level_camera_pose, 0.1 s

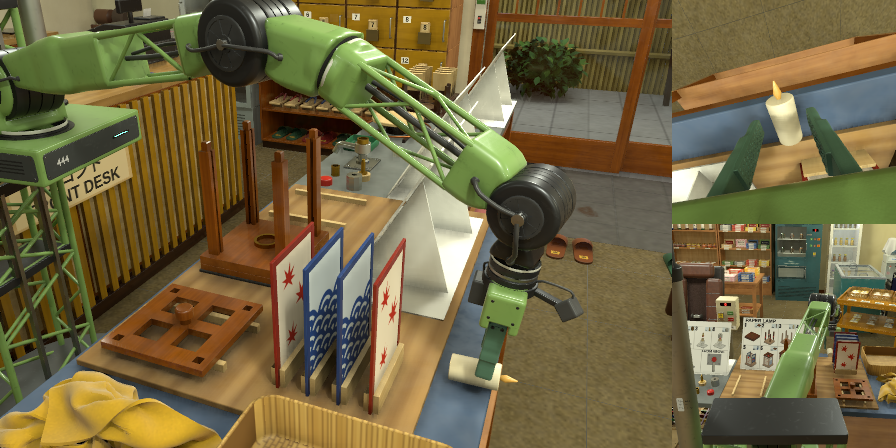R 214 521 648, -10 99 4, -34 0 -94, 56. Base. Camera 566, 0 43 90, 100 -1 0
R554630412490599504466500406056 B500500500

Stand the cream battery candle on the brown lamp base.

R553637412
